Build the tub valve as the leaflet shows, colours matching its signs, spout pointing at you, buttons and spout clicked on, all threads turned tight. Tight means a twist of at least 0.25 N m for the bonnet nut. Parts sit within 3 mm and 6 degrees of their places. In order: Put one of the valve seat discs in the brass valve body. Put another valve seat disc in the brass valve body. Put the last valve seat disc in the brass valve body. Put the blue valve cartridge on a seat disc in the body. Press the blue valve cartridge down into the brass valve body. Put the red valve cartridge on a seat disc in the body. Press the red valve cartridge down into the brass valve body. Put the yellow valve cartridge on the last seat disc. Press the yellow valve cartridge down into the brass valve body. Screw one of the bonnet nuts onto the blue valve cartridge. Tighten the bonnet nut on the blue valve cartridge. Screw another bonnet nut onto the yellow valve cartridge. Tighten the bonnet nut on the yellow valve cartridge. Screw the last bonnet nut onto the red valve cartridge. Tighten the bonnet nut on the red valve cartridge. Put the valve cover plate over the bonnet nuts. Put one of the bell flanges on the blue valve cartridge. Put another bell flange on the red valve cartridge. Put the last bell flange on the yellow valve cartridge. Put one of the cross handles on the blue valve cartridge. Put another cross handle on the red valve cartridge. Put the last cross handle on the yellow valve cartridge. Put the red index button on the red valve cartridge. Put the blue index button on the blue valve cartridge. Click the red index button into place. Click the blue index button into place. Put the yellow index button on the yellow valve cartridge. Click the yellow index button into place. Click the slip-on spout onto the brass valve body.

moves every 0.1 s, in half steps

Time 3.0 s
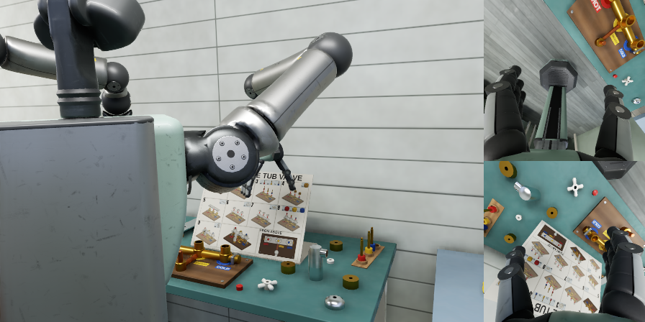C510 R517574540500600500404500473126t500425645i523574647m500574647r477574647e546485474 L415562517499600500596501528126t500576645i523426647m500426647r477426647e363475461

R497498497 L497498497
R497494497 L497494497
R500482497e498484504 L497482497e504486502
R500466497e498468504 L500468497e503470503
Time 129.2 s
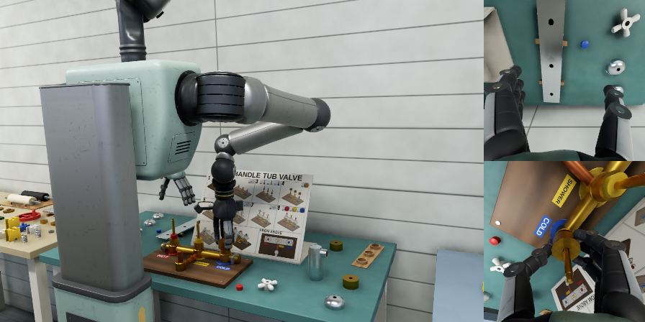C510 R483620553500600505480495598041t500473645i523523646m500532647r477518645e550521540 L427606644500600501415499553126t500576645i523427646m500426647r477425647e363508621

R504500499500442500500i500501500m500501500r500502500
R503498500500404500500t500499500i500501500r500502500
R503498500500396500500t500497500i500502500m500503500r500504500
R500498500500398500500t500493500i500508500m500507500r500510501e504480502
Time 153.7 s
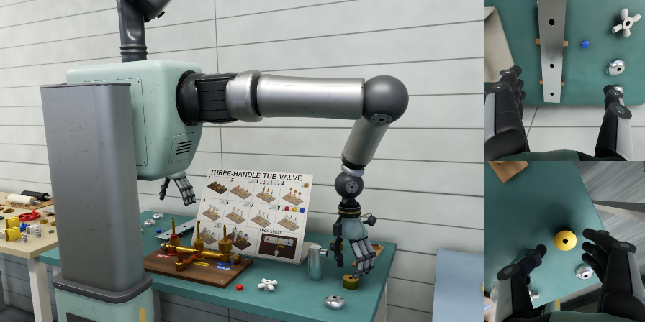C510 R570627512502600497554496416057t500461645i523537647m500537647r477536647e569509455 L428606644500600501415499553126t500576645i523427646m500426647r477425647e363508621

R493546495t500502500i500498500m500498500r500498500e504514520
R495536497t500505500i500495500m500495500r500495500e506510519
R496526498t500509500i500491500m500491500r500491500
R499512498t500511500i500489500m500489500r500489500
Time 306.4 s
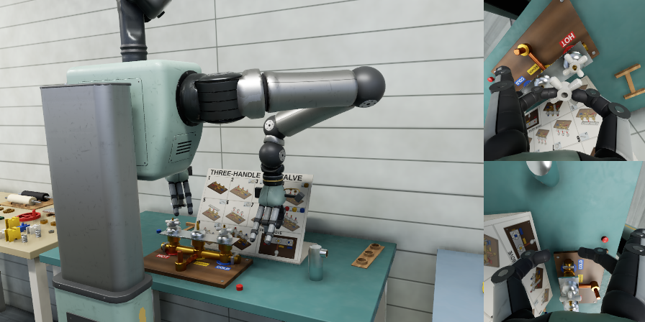C510 R520606534501600500454501411039t500471629i523600631m500527631r477603629e572502497 L445594574501600497466503594016t500518628i523413641m500484629r477422645e391496622

L591492471499504498500
L583504473500504500500
L564518479500504500500e568512481
L541530486e545520485
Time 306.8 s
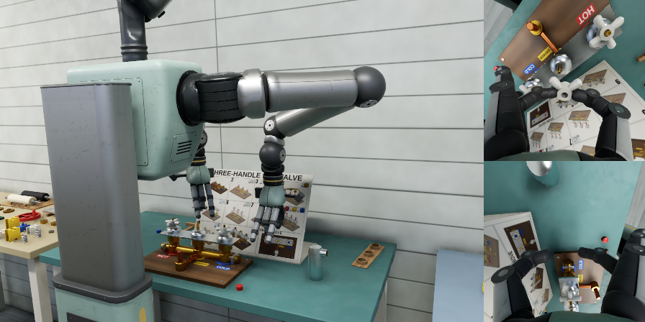C510 R520606534501600500454501411039t500471629i523600631m500527631r477603629e572502497 L462597569500600497469503595016t500518628i523413641m500484629r477422645e410498618

L518532493500502497500e522524492
L503520497e506512500
Le502506499
hold
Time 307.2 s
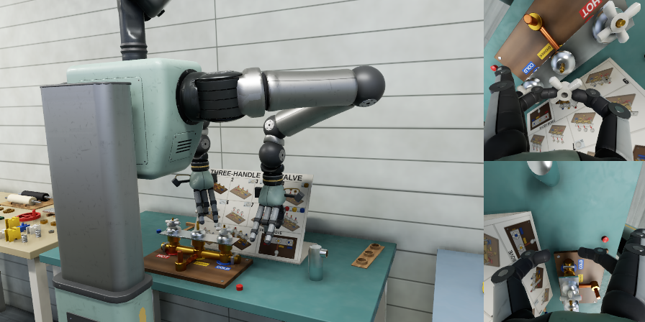C510 R519606534501600500454501411039t500471629i523600631m500527631r477603629e572501497 L463601569501600497470503595016t500518628i523413641m500484629r477422645e413500617

hold
hold
hold
hold
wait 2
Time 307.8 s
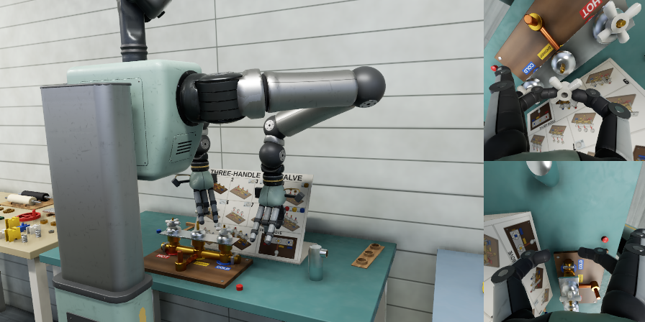C510 R520606534501600500454501411039t500471629i523600631m500527631r477603629e572502497 L463600569501600497470503595016t500518628i523413641m500484629r477422645e413501617

L494498500
Lt500491496m500517490
hold
hold
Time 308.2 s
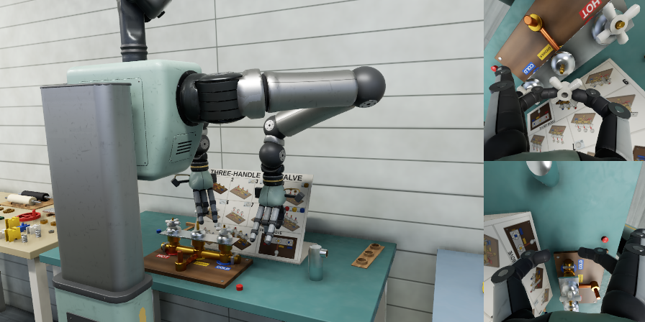C510 R520606534501600500454501411039t500471629i523600631m500527631r477603629e572502497 L463600569501600497470503595016t500518628i523413641m500484629r477422645e413501617

hold
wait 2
L485502489
L474508483
L476512484
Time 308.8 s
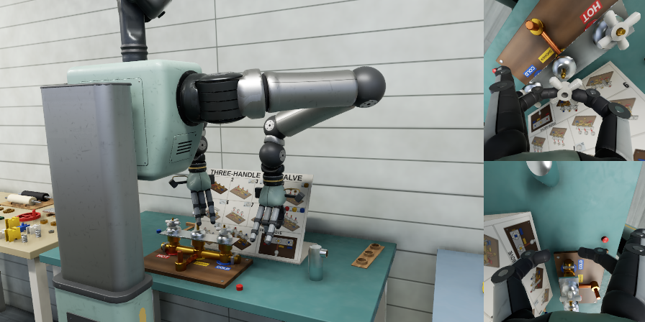C510 R520606534501600500454501411039t500471629i523600631m500527631r477603629e572502497 L460601567501600497470503595016t500518628i523413641m500484629r477422645e412502618

L484512488
L492508494
L496506498
L497508500
